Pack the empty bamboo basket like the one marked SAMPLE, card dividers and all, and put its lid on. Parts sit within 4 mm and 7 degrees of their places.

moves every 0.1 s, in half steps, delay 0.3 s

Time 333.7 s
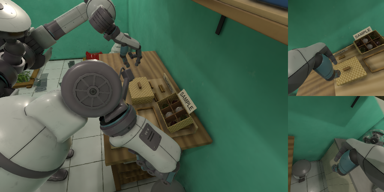C542 R517595287500600500589500455004t521540653i524576654m509554593e401590249 L495606427506600499406506466013t521465653i523418655m509446593e430561529

hold
hold
hold
hold
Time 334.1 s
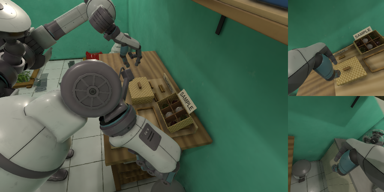C542 R517595287500600500589500455004t521540653i524576654m509554593e401590249 L494606427506600499406505466013t521465653i523418655m509446593e430561529

hold
hold
hold
hold
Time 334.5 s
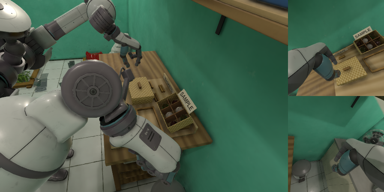C542 R517595287500600500589500455004t521540653i524576654m509554593e401590249 L495606427506600499406505466013t521465653i523418655m509446593e430561529

hold
hold
hold
hold
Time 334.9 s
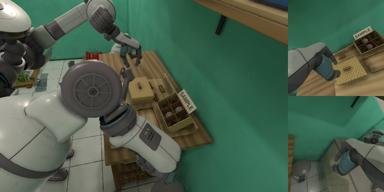C542 R517595287500600500589500455004t521540653i524576654m509554593e401590249 L495606427506600499406505466013t521465653i523418655m509446593e430561529

done
